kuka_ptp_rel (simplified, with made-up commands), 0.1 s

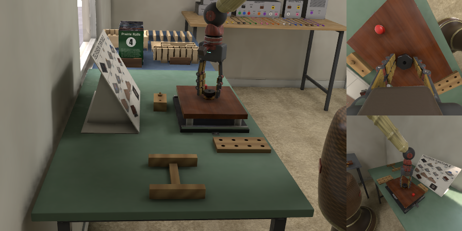R joints 14 21 28 86 0 45 90, 613 -145 97, 0 0 -100, -97 24 0, 54. Torso joints 184. Base. Camera 381 1252 577, 23 -89 -38, -96 -27 4

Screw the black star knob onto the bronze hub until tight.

PTP_REL {A1 0.00, A2 0.01, A3 0.04, A4 -0.02, A5 0.03, A6 -0.08, A7 -11.80}
